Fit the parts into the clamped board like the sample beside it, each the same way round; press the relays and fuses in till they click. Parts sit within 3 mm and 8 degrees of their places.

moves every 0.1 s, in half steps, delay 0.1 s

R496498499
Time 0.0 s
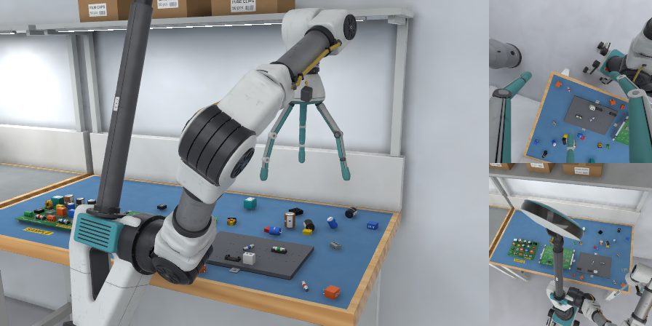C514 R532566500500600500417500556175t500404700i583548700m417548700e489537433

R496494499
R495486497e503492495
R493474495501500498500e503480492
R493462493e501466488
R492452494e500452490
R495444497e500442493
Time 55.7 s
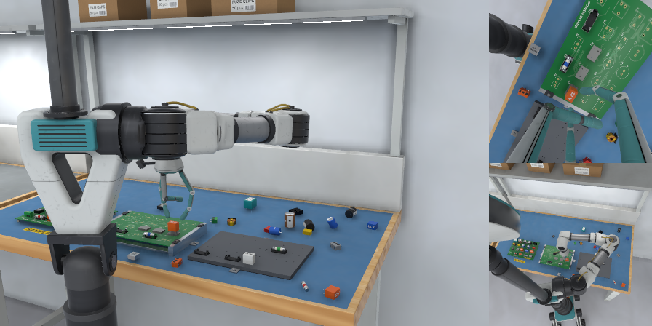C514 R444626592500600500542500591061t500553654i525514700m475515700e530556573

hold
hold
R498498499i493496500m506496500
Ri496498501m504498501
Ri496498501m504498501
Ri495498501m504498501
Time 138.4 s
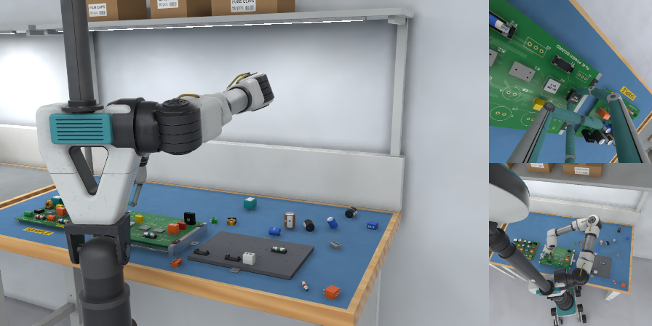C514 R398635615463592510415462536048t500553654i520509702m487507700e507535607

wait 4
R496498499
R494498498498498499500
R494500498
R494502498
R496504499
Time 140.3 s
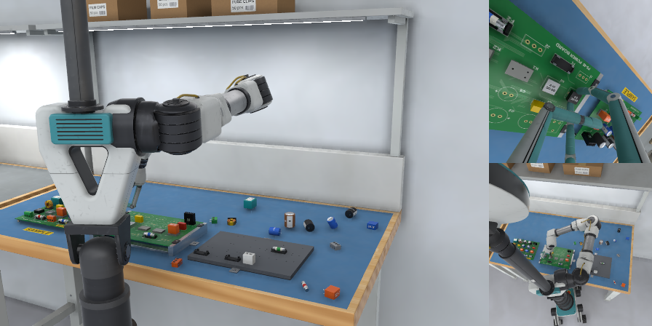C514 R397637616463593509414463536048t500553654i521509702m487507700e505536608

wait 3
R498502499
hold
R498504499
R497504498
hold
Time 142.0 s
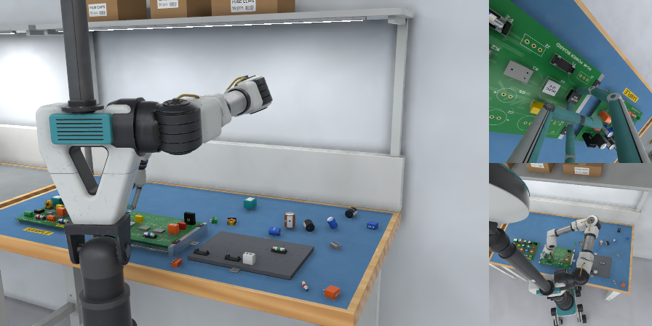C514 R397638616463593509414463536048t500553654i521509702m486507699e505537608

R498498499i501505498m493504500
Ri500498499m495503502
Ri500495500m497502502
hold
Ri499497500
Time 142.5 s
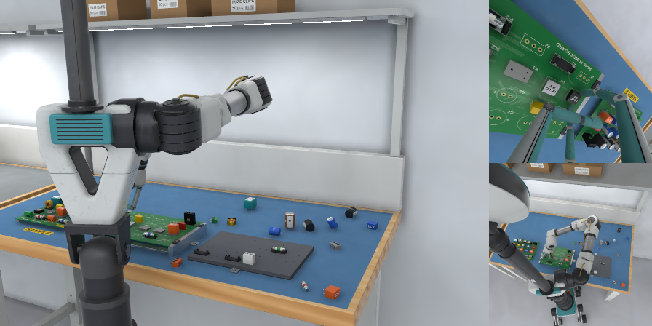C514 R397638616463593509414463536057t500553654i522516699m478512700e505537608

Ri499498500
Ri498497500
Ri498496500
Ri497496500
Ri496497500
Ri496499499
R506486502498502499500i496501499
R519464508497508498500i496503498
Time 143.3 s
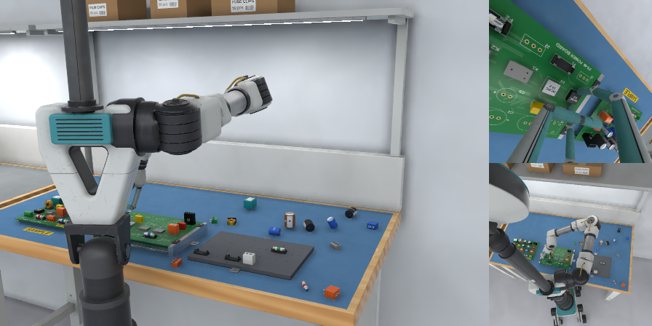C514 R397638616463593509414463536054t500553654i521510700m479511700e505537608

R542452520492518497500i497504498e545468470
R575458532486532495500i499503498
R599472544483542493500i503500500
R613482551481546492500i503498501
R616484554481548492500i503498502
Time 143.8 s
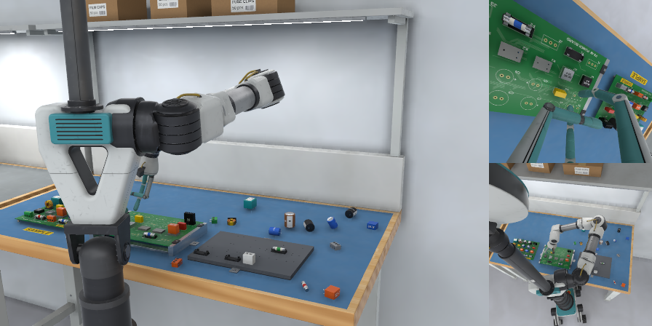C514 R411631622468594508422469554055t500553654i519514698m479512700e514532602

R616484554482550490500m500501500e564492447
R613484554482550490500e553490452
R613484554485550490500e546490454
R613484554485550490500e542490456
R615484555485550490500
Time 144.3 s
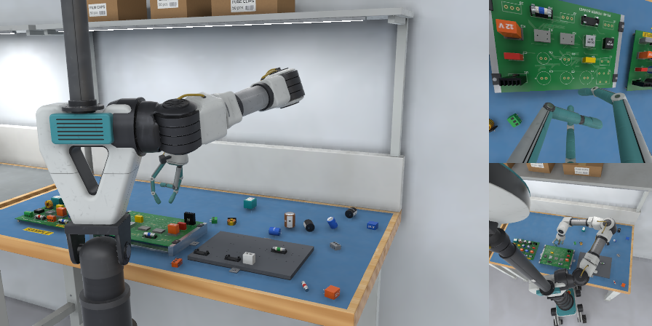C514 R436628634476597506445482582056t500553654i521513700m479512700e527531592

R615486555488552489500
R615490555488552489500
R615494555489552488500
R614496557489552488500e514498483
R614498557491552489500e506496492
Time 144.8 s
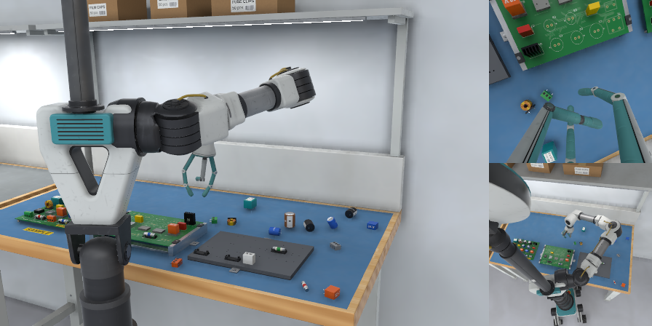C514 R461626646485599503479493598056t500553654i521513700m479512700e534530585

R613498559492552487500
R614500557494552488500
R612500556495550487500
R604500553496546488500
R590500545496540488500
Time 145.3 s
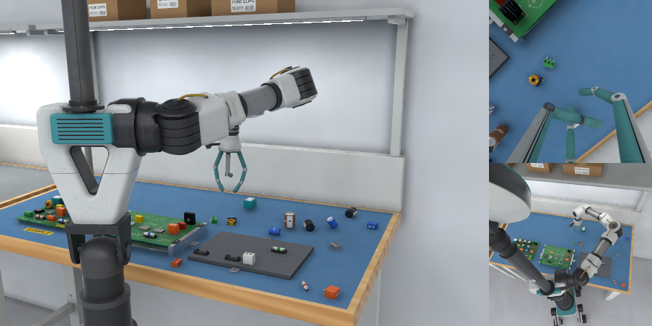C514 R486627659494600501516500599056t500553654i521513700m479512700e535530584

R570504536498532492500
R551512525499524494500
R530514516501516496500
R514510507
hold
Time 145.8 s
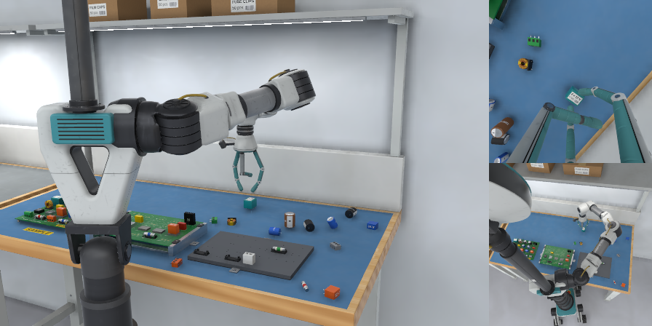C514 R500629665499600500536500593056t500553654i521513700m479512700e533531585

hold
hold
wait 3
Ri506503500m494503500
hold
hold
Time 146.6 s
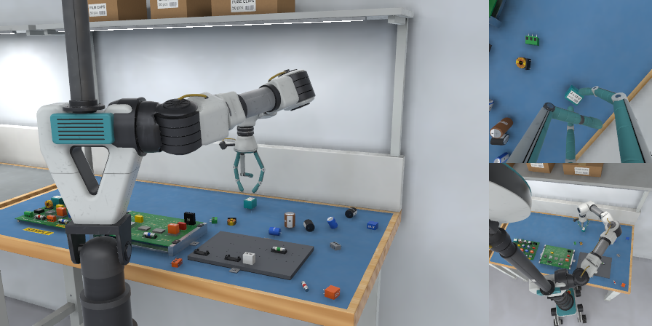C514 R500629666500600501536500593060t500553654i524514700m476514700e533532586

hold
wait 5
R499510497500504500500
R504522498498508499500e495508507
R506532499498514499500
R507534500498516499500
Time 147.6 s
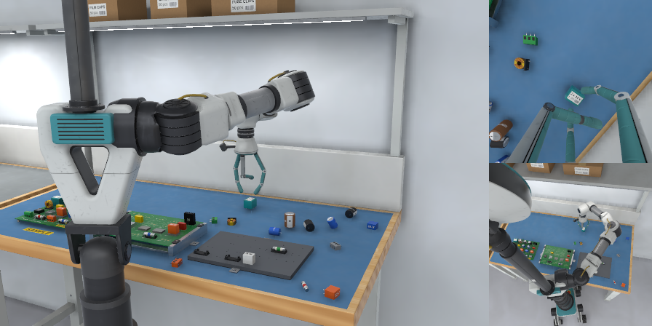C514 R501632666500600500539500592064t500553654i527516700m473515700e533532586

R504532498500514500500
R501526498500510500500
R499522497
R498516499
R498510499
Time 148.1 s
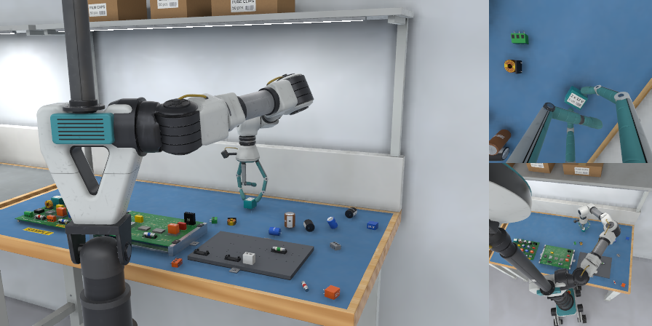C514 R502638666500600499546501589064t500553654i527516700m473515700e532535587

hold
hold
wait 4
Ri493496500m508496500
hold
Ri493496500m508496500
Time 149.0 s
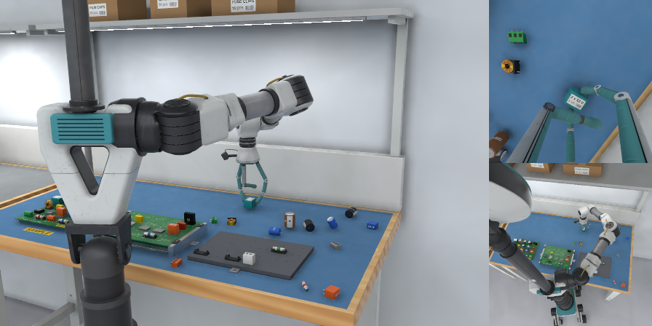C514 R502640666500600499546501589062t500553654i526515700m475515700e532535588

Ri493496500m508495500
Ri493497501
Rm508497499
Ri493499500m507500499
hold
